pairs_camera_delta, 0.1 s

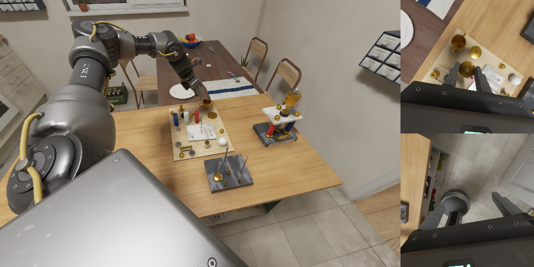R 578 207 307, 0 67 74, 76 48 -44, 110. L -11 -210 807, 37 42 83, 55 62 -56, 35. Base. Head 41 48. Camera 632, 0 -67 -74

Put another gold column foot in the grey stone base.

R: position x=+0 y=+0 z=+0 | L: position x=+26 y=+51 z=-48 rotation rx=-0.5 ry=+5.4 rz=+5.9 grip=-6 | base forward=+0 left=+0 turn_left=+0.0
